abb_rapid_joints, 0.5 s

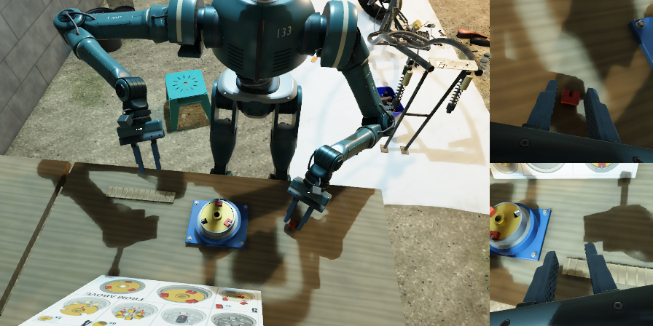R joints 59 87 -67 138 -126 49 44, 428 -267 998, 67 24 -70, 33 -94 -1, 32. L joints 21 37 -35 116 -147 67 16, 495 141 875, 59 -33 -74, -50 -87 -1, 32. Torso joints 405. Base. Camera 858 13 1703, -55 -3 -83, -9 100 2
T_ROB_R: MoveAbsJ [59.2,86.8,-67.4,137.8,-126.5,48.7,44.3], vmax, fine, tool0;
T_ROB_R: g_MoveTo 32.4;
T_ROB_L: MoveAbsJ [21.3,36.6,-34.7,116.1,-147.2,67.2,15.7], vmax, fine, tool0;
T_ROB_L: g_MoveTo 32.4;
Set_torso [405.2];
Set_base [0.0,0.0,0.0];

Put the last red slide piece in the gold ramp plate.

T_ROB_L: MoveAbsJ [21.1,36.4,-34.7,116.3,-147.8,67.5,16.1], vmax, fine, tool0;
T_ROB_L: g_MoveTo 12.5;
